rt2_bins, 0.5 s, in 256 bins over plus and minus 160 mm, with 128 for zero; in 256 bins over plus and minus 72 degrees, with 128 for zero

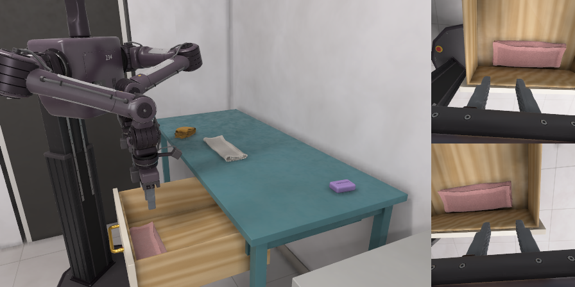R 458 -237 912, -6 6 -100, 70 -71 -8, 40. L 273 -49 912, 6 -6 -100, 70 -71 8, 40. Base. Camera 961 -899 1383, -37 86 -35, 92 39 -3

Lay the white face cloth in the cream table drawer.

0 128 128 128 128 128 128 163 128 128 128 128 128 128 162 147 160 140
